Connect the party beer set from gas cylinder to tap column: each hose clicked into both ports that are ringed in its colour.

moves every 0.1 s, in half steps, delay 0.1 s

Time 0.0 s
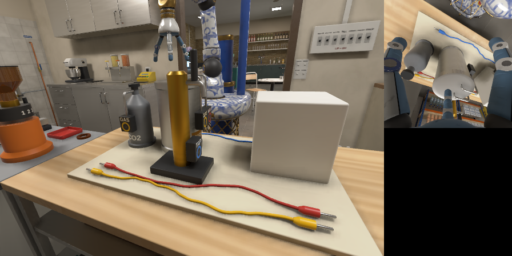C520 R478495459500600501591500458142t500418647i571541647m429541647e522425526

hold
R496512505500502500500t500506500i495497500m505497500
R490532515500504500500t500512500i490494500m510494500
R483552523501514502500t500511500i490494500m510494500
R477568529500530504500t500509499i491495499m509495499
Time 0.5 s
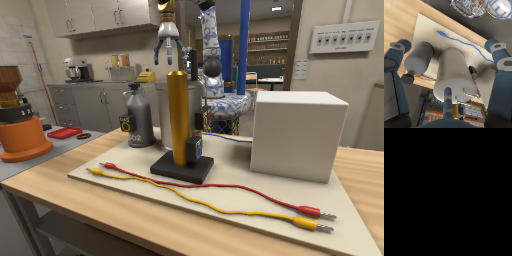C520 R476500461500600501590500456129t500427647i563536647m437536647e522425527

R476578527500544504500t500506500i491495500m509495500
R477582524500554504500t500505500i490495500m510495500
R480582518499560507500t500506500i490494500m510494500
R484580512499562507500t500507500i490494500m510494500
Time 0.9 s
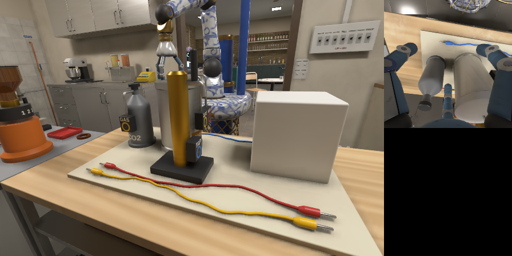C520 R471518467497600502568503427106t500436647i551530647m448530647e522424524

R486578503498562508500t500508500i490494500m510494500
R490576494498564508500t500508500i490494500m510494500
R497574483498564508500t500508500i490494500m510494500
R502574471496562509500t500508500i490494500m510494500
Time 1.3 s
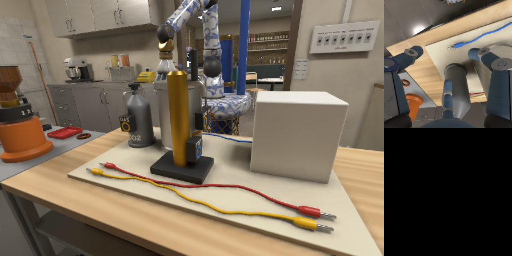C520 R469535467493600504526505403081t500446647i539523647m460523647e523426511

R506574462495560507500t500508500i489494500m511494500e516528406
R507576459493558508500t500511500i489494500m511494500
R506576462495548507500t500512500i494497500m506497500
R506572469496538505500t500512500i495497500m505497500
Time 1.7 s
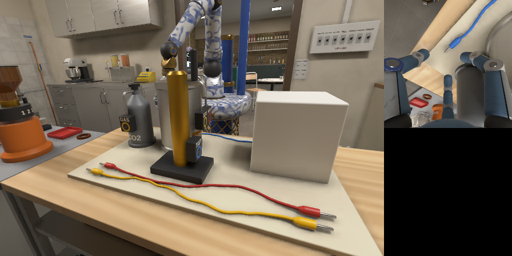C520 R470552460488599505480503402054t500458647i527516647m473516647e526432490

R505562476495526503500t500512500i497498500m503498500
R506548485497512502500t500505498i492495497m508495497
R502528492497504499500t500519492i474485486m526485486
R501510497t500504500i501500500m499500500
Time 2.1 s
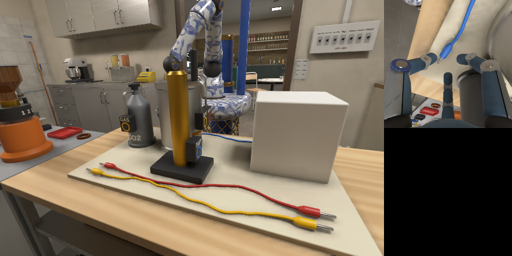C520 R471565456487599506464501407035t500470646i520512645m480512645e525440476

Rt500509498i492495496m509495496
Rt500494504i513508506m487508506
hold
R498506501
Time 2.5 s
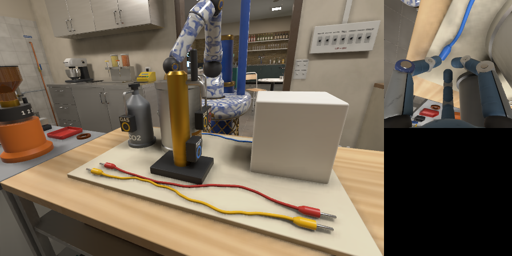C520 R471565455487599505464500407024t500477645i516509644m484509644e524440476

R497518502
R498528504499502503500
R498532504
R497532502
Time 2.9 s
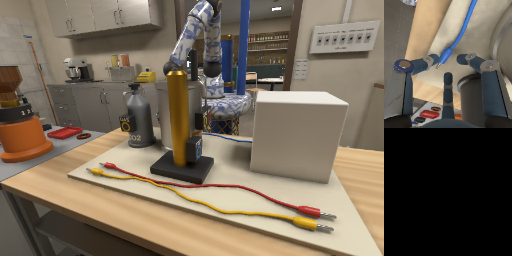C520 R470570456486599505463500407037t500473647i522513646m478513646e522442474

R495530503
R497524502
R498516501
R497508499
